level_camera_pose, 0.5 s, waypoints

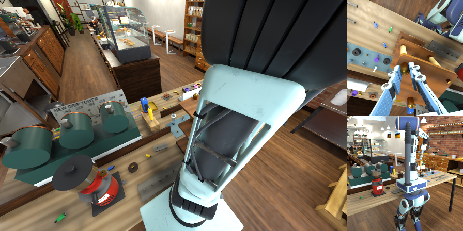R 227 324 411, -20 98 8, -35 1 -94, 21. Base. Head -32 45. Camera 723, 0 71 71, 100 0 0
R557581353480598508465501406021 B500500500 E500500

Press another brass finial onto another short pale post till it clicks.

R557584353481598508465501406012
